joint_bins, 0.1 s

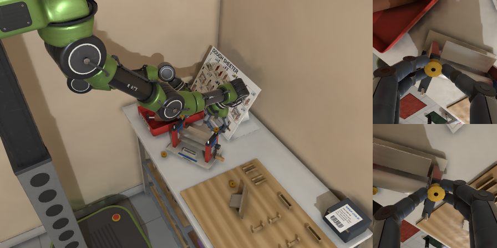R joints -2 35 44 29 -107 48, 606 -152 161, 0 0 -100, 72 -69 -1, 17, tips 0 -18 145, 12 16 146, -12 17 147. L joints -22 8 84 22 -58 145, 533 4 161, 0 0 -100, 63 -78 0, 17, tips 0 17 144, 12 -16 146, -12 -18 146. Torso joints 830. Base. Camera -94 -996 1223, 39 61 -69, 84 -55 0

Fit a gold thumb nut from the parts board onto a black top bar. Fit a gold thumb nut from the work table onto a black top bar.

128 128 128 128 128 128 3 128 128 128 128 128 128 128 128 128 128 128 128 128 128 128 5 128 128 128 128 128 128 128 128 128 128 128 128 128
